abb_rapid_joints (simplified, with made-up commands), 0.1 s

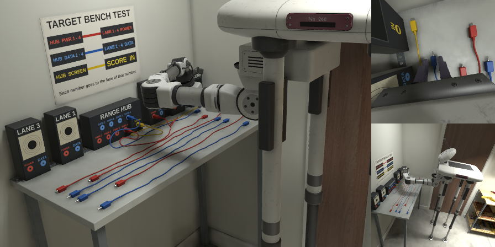R joints -16 87 87 85 -96 -68 21, 759 -357 890, 1 -44 -90, -100 -3 0, 25. Torso joints 610. Base. Camera -333 999 1450, 61 -71 -35, -77 -63 -7
MoveAbsJ [-15.7,87.4,87.1,85.0,-96.2,-68.3,20.7], v10, fine, tool0;
g_MoveTo 24.9;
Set_torso [610.0];
Set_base [0.0,0.0,0.0];

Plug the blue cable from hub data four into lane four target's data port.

MoveAbsJ [-15.7,87.3,87.0,84.8,-96.4,-68.5,21.6], v10, fine, tool0;
Set_base [0.1,0.0,0.0];
